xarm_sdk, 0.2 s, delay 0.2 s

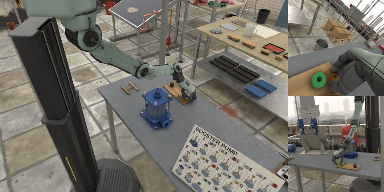R 622 398 29, 0 1 -100, 92 -40 0, 30, tips 19 32 149, 31 81 150, 8 81 150, -14 48 80. Base. Camera 381 -787 1049, -5 76 -65, 100 7 0
arm.set_servo_cartesian([622.4, 397.8, 28.9, -179.7, -0.2, 66.5])
arm.set_gripper_position(219)
arm.move_thumb(19.3, 31.8, 148.8)
arm.move_index(31.2, 80.6, 150.3)
arm.move_middle(7.8, 80.6, 149.7)
arm.move_ring(-13.5, 48.3, 79.8)
base.move(0.0, 0.0, 0.0)

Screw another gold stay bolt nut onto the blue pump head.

arm.set_servo_cartesian([621.3, 397.8, 28.5, -179.8, -0.3, 66.5])
arm.set_gripper_position(203)
arm.move_thumb(19.3, 33.8, 148.8)
arm.move_index(31.2, 77.6, 150.3)
arm.move_middle(7.8, 79.6, 149.7)
arm.move_ring(-13.5, 48.3, 79.4)
base.move(0.1, 0.0, 0.0)
